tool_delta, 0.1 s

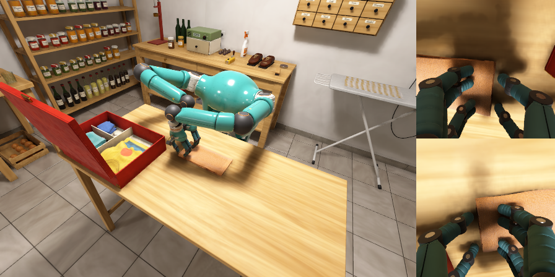R -65 690 803, 4 99 -12, 86 -10 -49, 37, tips 0 -28 145, 12 26 146, -12 26 147. L -101 689 738, 12 99 3, -86 9 50, 37, tips 0 27 145, 12 -26 146, -12 -26 147. Base. Camera 714, 3 63 78, 100 -5 0

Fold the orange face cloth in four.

R500500502500500500501t500500500i500501500m500500500 L500500503500500500499t500500500i500500500m500500500 B500500500
